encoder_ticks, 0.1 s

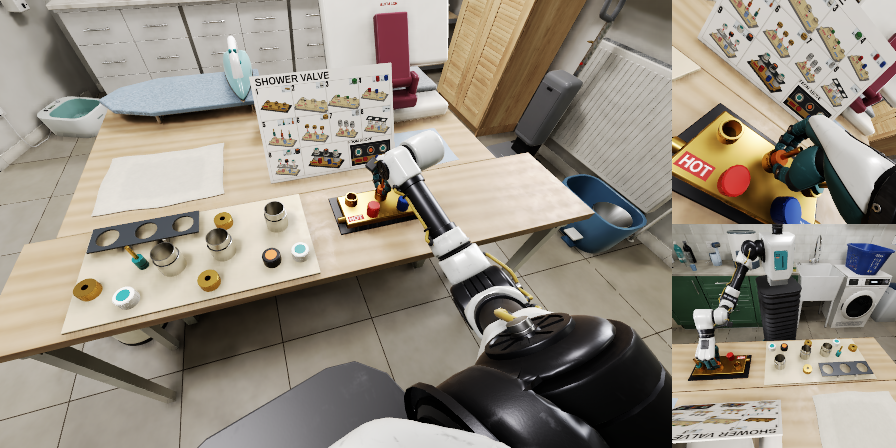R joints 20 35 93 27 -74 13, 529 -451 66, 0 -1 -100, 98 -20 0, 17, tips 15 32 124, 24 63 125, 6 63 125, -11 43 56, -22 42 51. Torso joints 335. Base. Camera 80 -42 630, 54 -32 -78, -48 -88 2
2273,2448,3106,2355,1210,2195,17,15,32,124,24,63,125,6,63,125,-11,43,56,-22,42,51,335,0,0,2048

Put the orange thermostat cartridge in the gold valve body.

2270,2453,3107,2364,1214,2198,3,15,33,124,24,64,125,6,62,125,-10,43,56,-22,42,52,335,0,0,2048
